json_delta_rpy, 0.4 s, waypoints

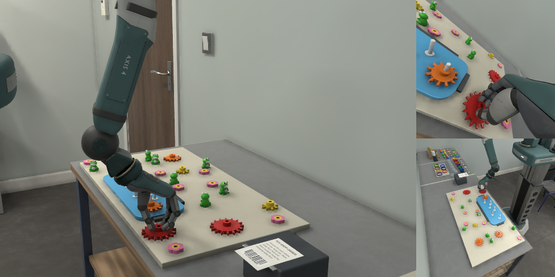R 423 -20 37, 0 0 -100, 100 -10 0, 12, tips 15 34 124, 24 61 125, 7 61 125. Base. Camera 212 -945 503, 32 91 -27, 94 -34 0

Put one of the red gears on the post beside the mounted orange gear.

{"arm": {"position": {"x": 3.8, "y": 18.9, "z": 36.5}, "rotation": {"roll": -0.1, "pitch": 0.0, "yaw": 3.1}, "grip": 0.00, "thumb": {"thumb_x": 1.0, "thumb_y": 8.5, "thumb_z": -2.0}, "index": {"index_x": -1.1, "index_y": -5.5, "index_z": -1.8}, "middle": {"middle_x": -0.4, "middle_y": -4.6, "middle_z": -1.8}}}
